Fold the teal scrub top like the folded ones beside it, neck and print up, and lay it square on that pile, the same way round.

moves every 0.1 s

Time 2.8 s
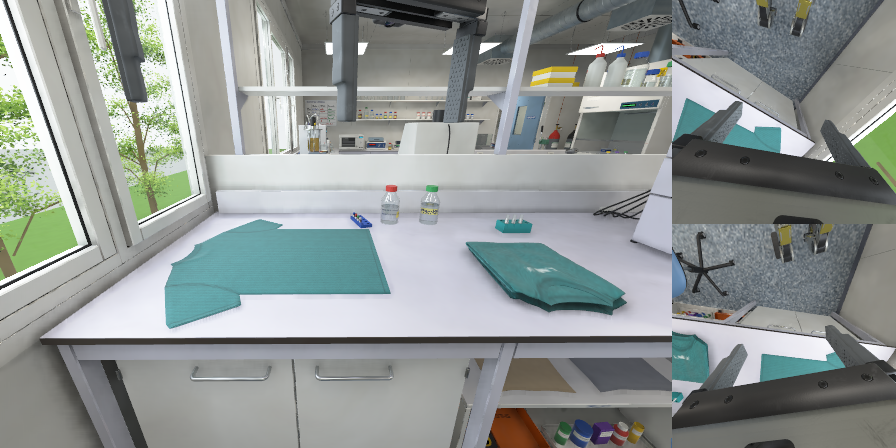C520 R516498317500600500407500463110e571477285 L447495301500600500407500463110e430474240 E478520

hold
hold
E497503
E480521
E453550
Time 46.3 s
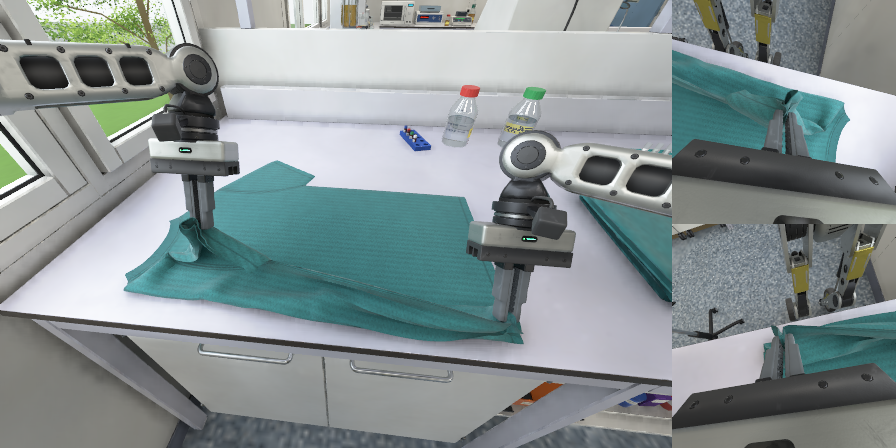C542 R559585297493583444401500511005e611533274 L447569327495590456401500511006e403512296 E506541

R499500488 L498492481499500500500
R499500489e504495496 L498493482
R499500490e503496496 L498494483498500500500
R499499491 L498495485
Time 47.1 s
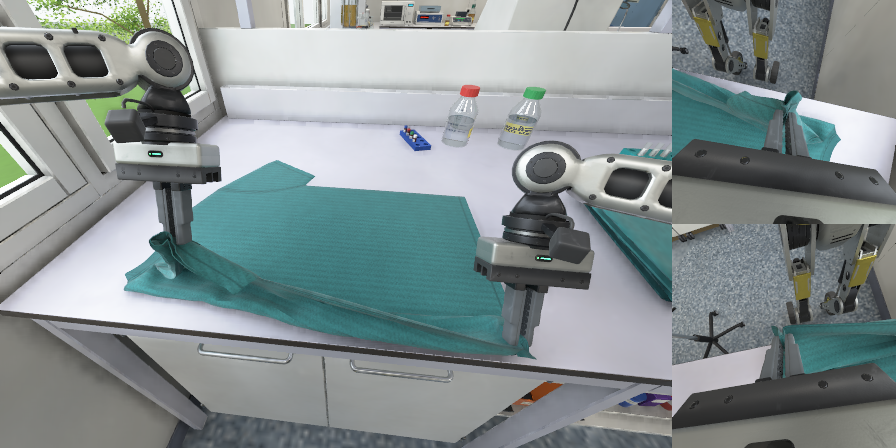C541 R558585289493583444401499511005e614532271 L445564315495589454401500511006e396510290 E506541

hold
hold
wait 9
R500501498 L500500496
R499501496 L500500491
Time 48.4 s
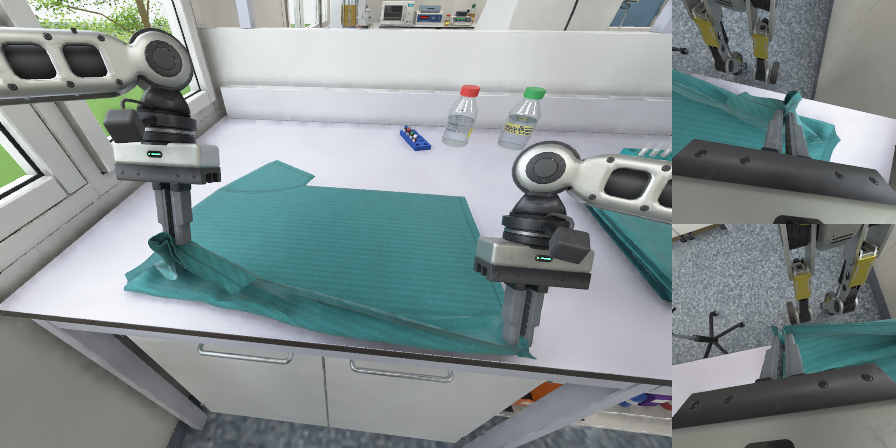C542 R558585289493583444401499511005e614532271 L445565314495589454401500511006e396510290 E506541

R499501493 L499499487
R499501492 L498498485
R499502492 L498498483499500500500
R499502491 L499499480
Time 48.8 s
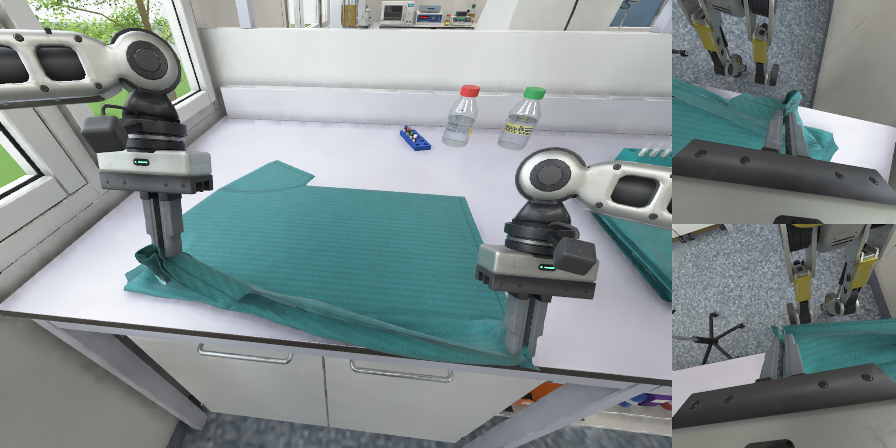C542 R558586286493583444401499511005e615532269 L444564309495589454401500511006e392510286 E506541

R499502490 L498499478e491498489
R499502489 L498498478499500500500
R499503489499499500500 L498498478
R499503490 L498498478
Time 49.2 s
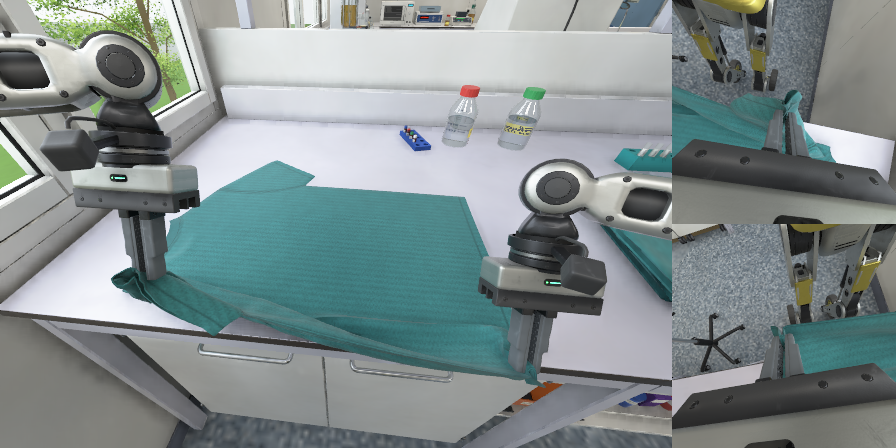C541 R557587281494582444401499511005e617533267 L444563298495588453401500511006e388511282 E506541

R499502490500500499500 L498498478
R499502490 L499498479499500500500
R499502491500500500500 L499498481
R499502493 L499499484
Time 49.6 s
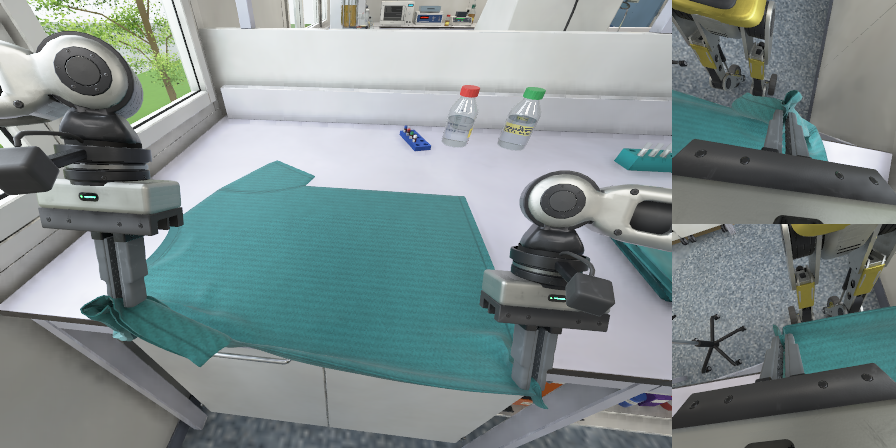C542 R557588277494582444401500511005e618533266 L443563289495588453401500511006e384512277 E506541

R499501494 L499499487
R499501495 L499499490
L499500494
R500500499
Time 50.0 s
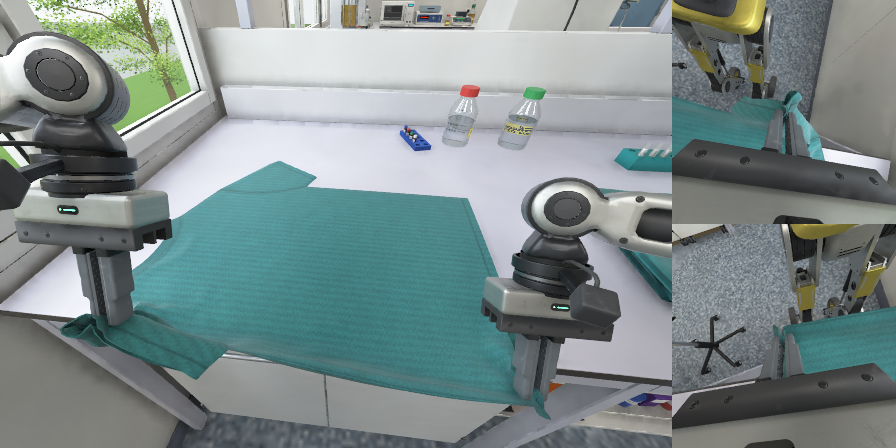C542 R556588275494582444401500511005e618534265 L442562285495588453401500511006e383513275 E506541

L500500500
hold
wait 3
R500499502 L500498504
R501498504499500500500 L501497508499500500500
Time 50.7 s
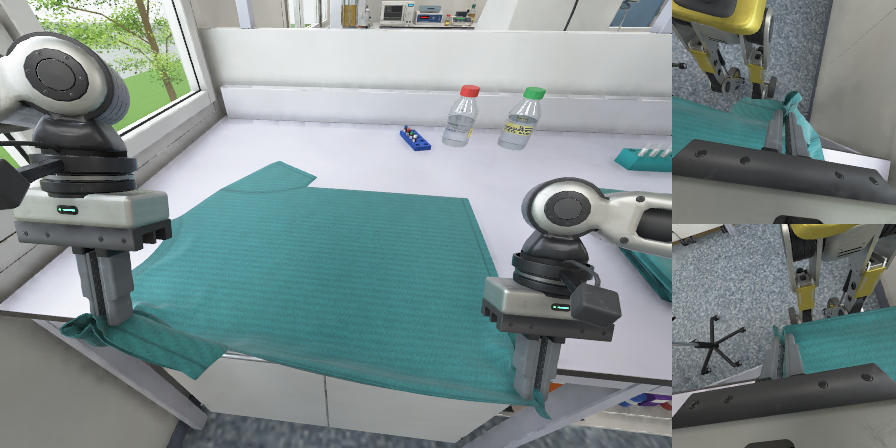C542 R556588275494582444401500511005e618534265 L442562285495588452401500511006e383513275 E506541

R501497505 L501496510
R501496506498500500500 L501496511
R500495506 L501497513
R500496507498500500500 L502497515499500500500
